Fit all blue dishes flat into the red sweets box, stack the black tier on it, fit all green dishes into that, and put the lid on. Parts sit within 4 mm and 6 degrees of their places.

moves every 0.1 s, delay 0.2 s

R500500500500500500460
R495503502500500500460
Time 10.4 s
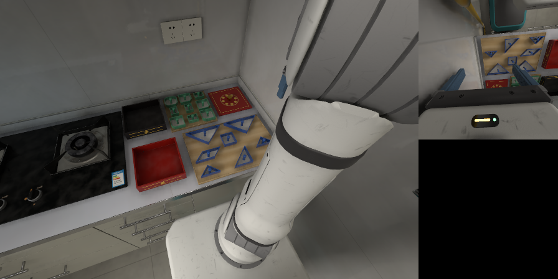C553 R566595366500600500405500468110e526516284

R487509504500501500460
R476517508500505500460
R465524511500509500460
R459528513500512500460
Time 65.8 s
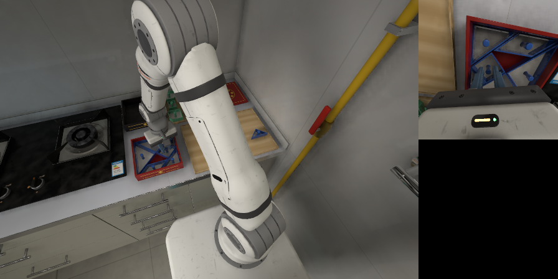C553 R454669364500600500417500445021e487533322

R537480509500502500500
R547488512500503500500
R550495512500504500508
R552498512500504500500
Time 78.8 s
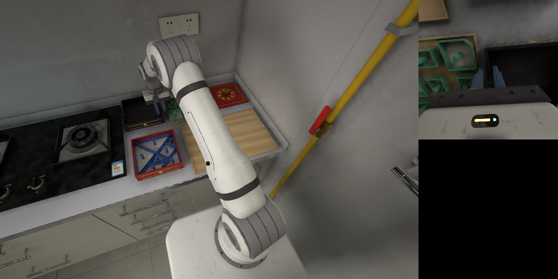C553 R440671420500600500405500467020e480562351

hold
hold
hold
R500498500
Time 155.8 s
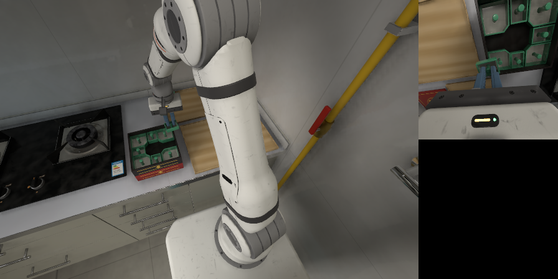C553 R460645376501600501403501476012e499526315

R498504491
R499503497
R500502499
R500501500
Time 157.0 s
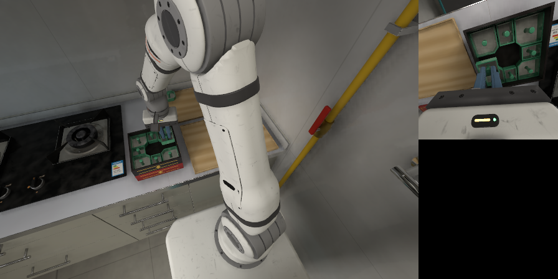C553 R458648365500600500401500485012e499524311

R500511500
R500511500
R500511500
R500511500
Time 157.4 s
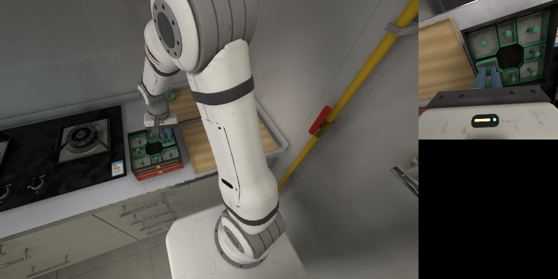C553 R458652365500600500401500485012e497525313

R501510500
R501509500
R501507500
R500505500
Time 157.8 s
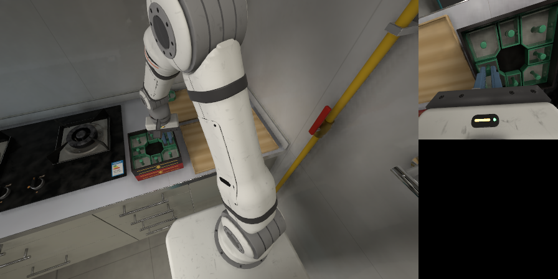C553 R458656365500600500401500485012e495527316

hold
hold
R501501500500500500510
R501501500500500500509
hold
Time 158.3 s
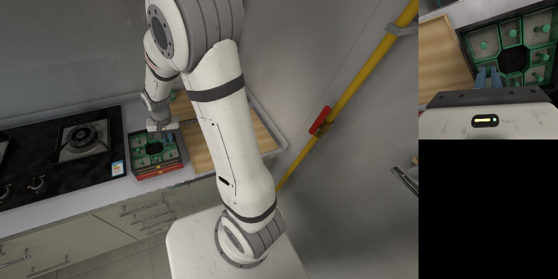C553 R458658365500600500401500485012e494528317

hold
R500498500
R499489501
R499481507
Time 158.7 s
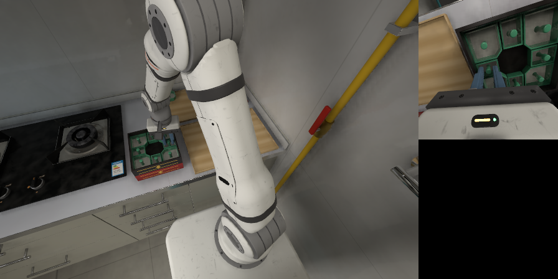C553 R458659365500600500401500485021e494528317

R497482525500501500500
R494488545
R492495556499501500500
R492498557500502500508
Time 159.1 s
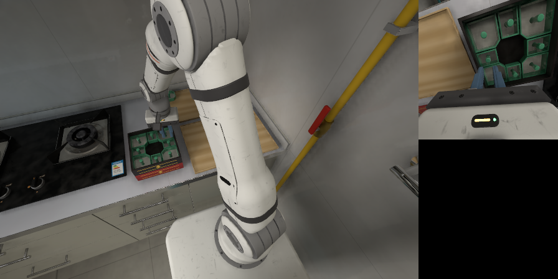C553 R457652373500600500401500486021e496527317

R492499556
R492500556501502500500
R492500557500502500500
R492500557500502500500
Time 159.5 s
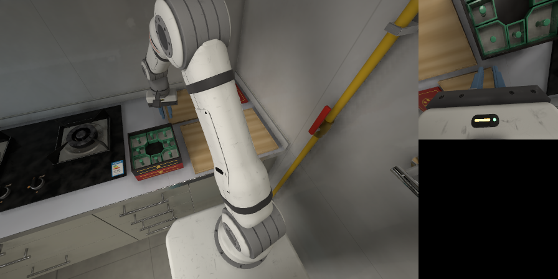C553 R454651394500600500401500487021e492535330

R492500556501502500500
R492500556501502500500
R492499556501502500500
R492501556
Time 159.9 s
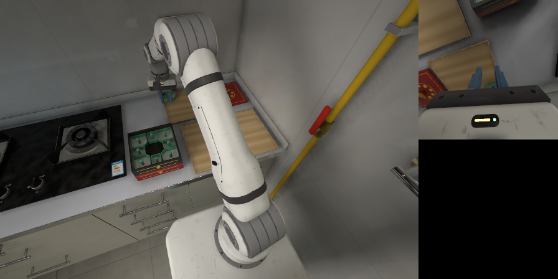C553 R450652421500600499400500491029e489549345

R493506554501501500500
R493511548501502501500
R496515531
R498515514
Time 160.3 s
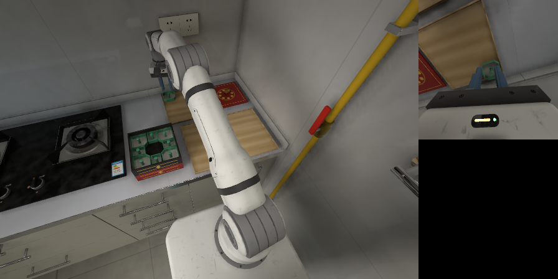C553 R448652442501600499400500493029e485570360

R499509504
R499505501
hold
R500501500
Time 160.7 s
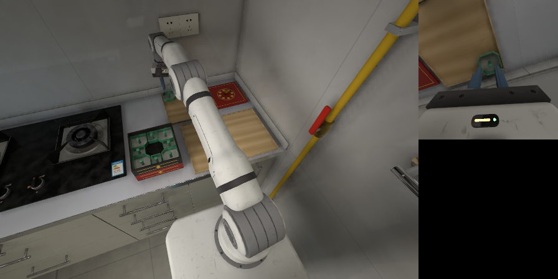C553 R447658450500600500400500494029e484584366

hold
hold
hold
R498506502
R497513504
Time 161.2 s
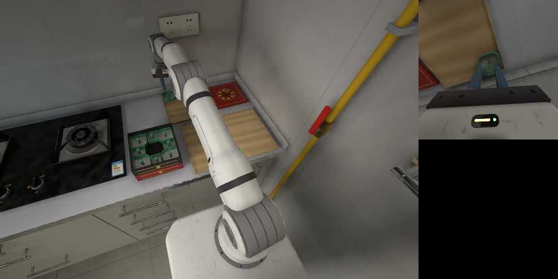C553 R447659450500600500400500494029e484584366

R497519504
R498520502
R499515501
R500510500
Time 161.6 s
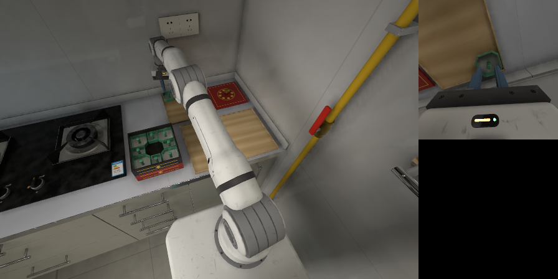C553 R446664451500600500400500494029e483589367

R500503500500500500500
hold
R500500500
R500500500500500500479
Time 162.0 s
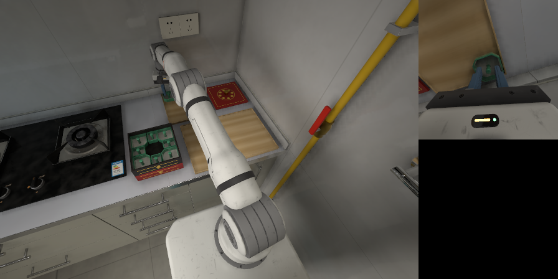C553 R445669452500600500400500494029e483592368

hold
hold
hold
hold
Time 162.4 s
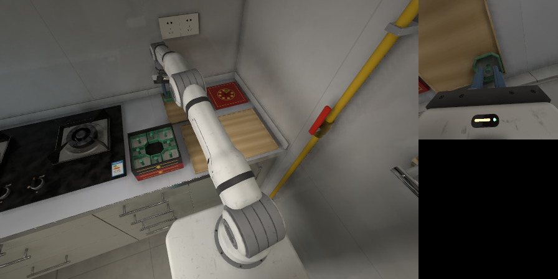C553 R445669452500600500400500494021e483592368

hold
R500499500500500500495
R500490500
R500479499
R500464494
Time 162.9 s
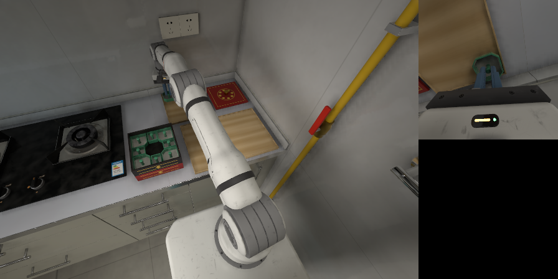C553 R445668452500600500400500494011e483593368

R500455488
R500456476
R500465464
R500478454
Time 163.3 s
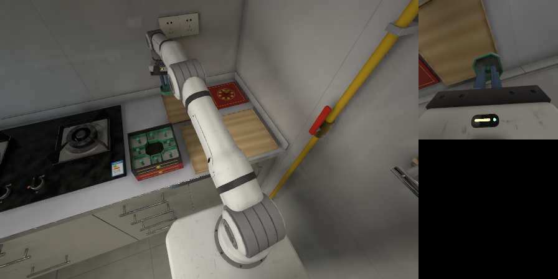C553 R445655450500600500400500494011e483583365

R500489449
R499497447499499499500
R499499446
R499500446
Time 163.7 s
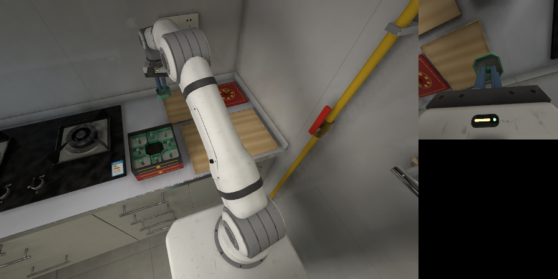C553 R445645429500600500400500494011e486558352

R500500447
R500499447
R499499447
R499499447
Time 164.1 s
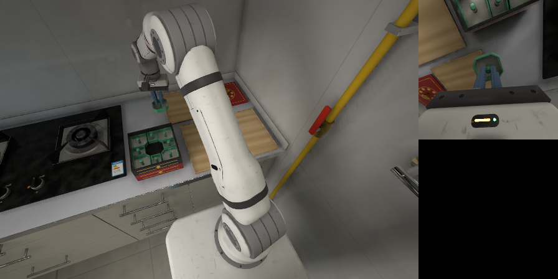C553 R444645406500600500400500493011e487543338

R499500447
R499500447
R500500448
R500500450
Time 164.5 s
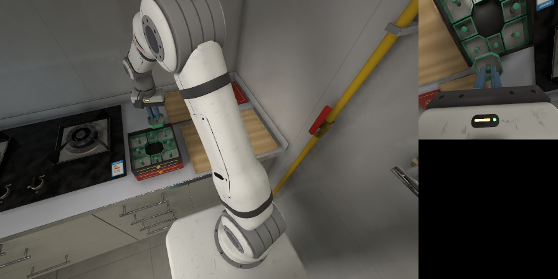C553 R444645383500600500400500493011e490533324

R499501455
R499502468
R500503481
R500504492
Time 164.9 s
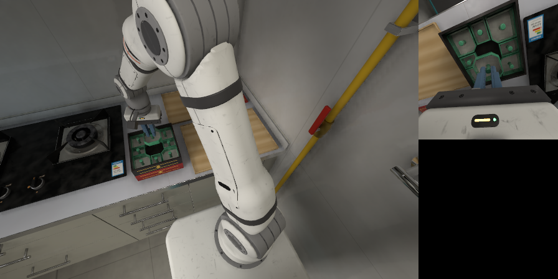C553 R444646363501600500400501493011e492527312

R500503498
R500502500
hold
hold
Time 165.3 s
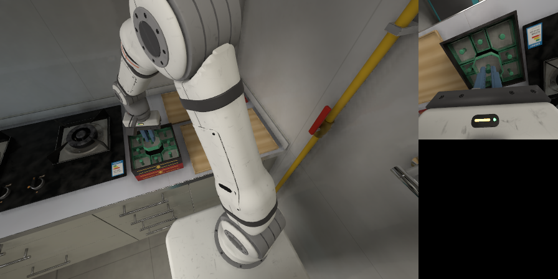C553 R444647360501600500400500493011e493526310

R500500500
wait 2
R500501500
R500503501500501501500
R500507501
R501509500
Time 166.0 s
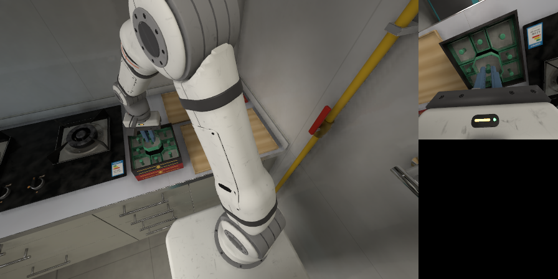C553 R443648360500600500400500493011e492526310

R501510500
R500511500
R500511500
R500511500
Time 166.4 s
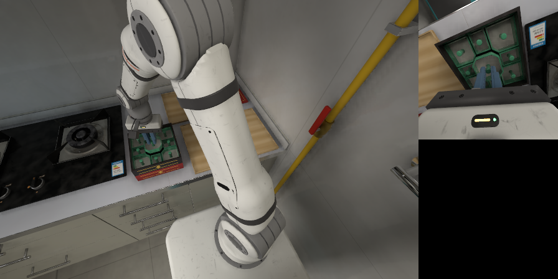C553 R444652360500600500400500494011e491527312

R500510500
R500509500
R500507500
R500505500
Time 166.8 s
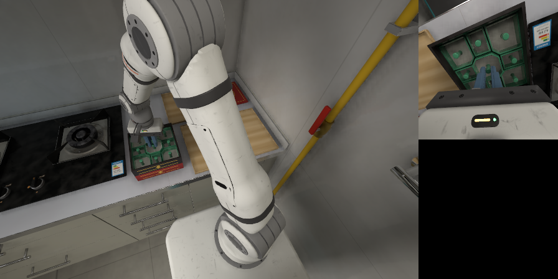C553 R444657360500600500400500494011e489529314

hold
hold
R500500500500500500510
R500500500500500500509
hold
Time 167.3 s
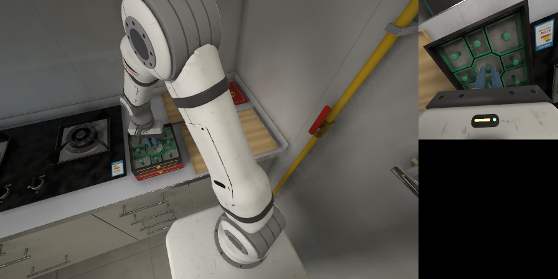C553 R444658360500600500400500494011e487530315

hold
R500498500
R501490500
R503482503
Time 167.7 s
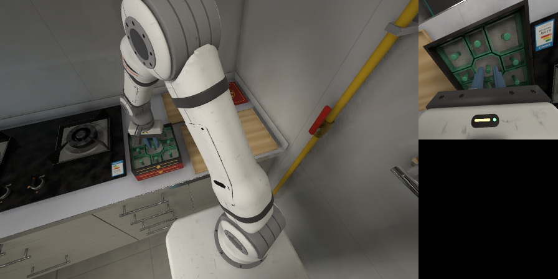C553 R444658360500600500400500494020e487530316

R515482518500501500500
R527488533500503500500
R533494541500505500500
R534498542500506499526
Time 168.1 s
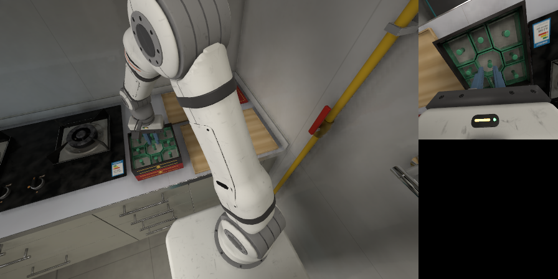C553 R446653364500600500400500494020e491528315

R534499542501507499500
R534500543501507500500
R534500542500507500500
R534500542500507499500
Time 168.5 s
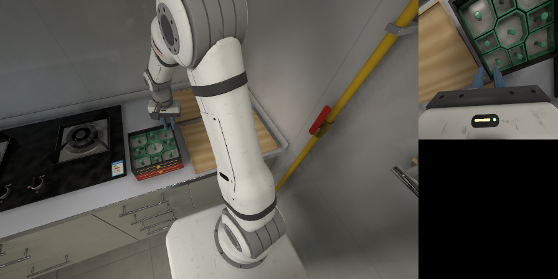C553 R461651381500600500400500503020e497529322

R534500542501507499500
R534500542501507500500
R534499542500507500500
R534500542500507499500
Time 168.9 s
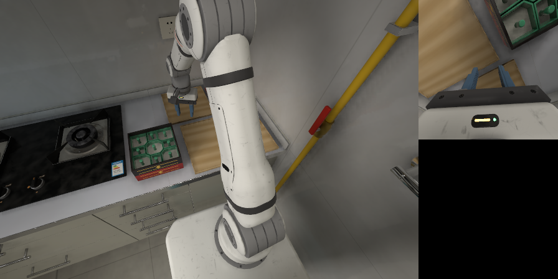C553 R475651399500600500401500513046e502533331

R534500543501507499500
R534500542501507500500
R534499542500507500500
R534499542500507500500
